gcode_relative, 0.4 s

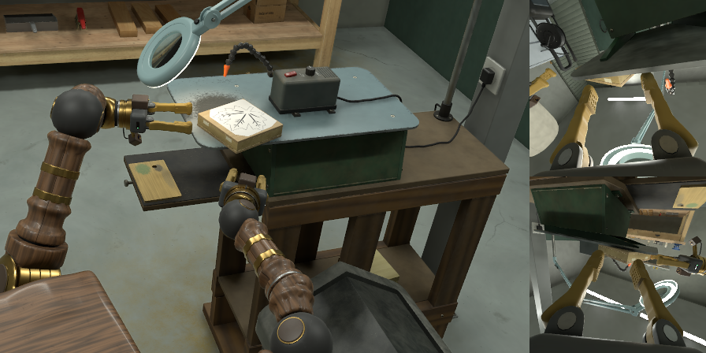R 491 234 201, 57 78 -26, -79 60 10, 43. L 474 484 213, 89 -45 0, 45 89 0, 70. Camera -196 -766 1047, 49 67 -57, 85 -52 12

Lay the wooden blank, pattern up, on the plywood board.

T1 G91 G1 X16.9 Y30.8 Z11.5 A5.1 B-8.6 C4.9 S43.2
